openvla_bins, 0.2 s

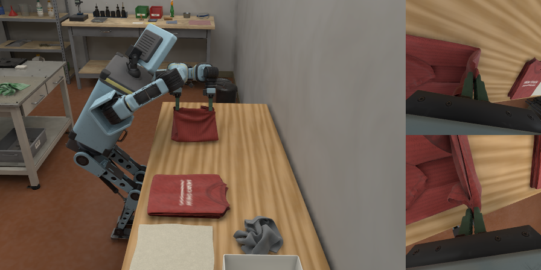R -148 -156 2010, -2 99 17, 3 17 -99, 6. L 44 -153 2017, -1 99 17, 4 17 -99, 5. Base. Camera 1041, 2 -87 -49

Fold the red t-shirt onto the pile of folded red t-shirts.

128 128 128 128 128 128 17 128 128 128 128 128 128 0 127 156 128
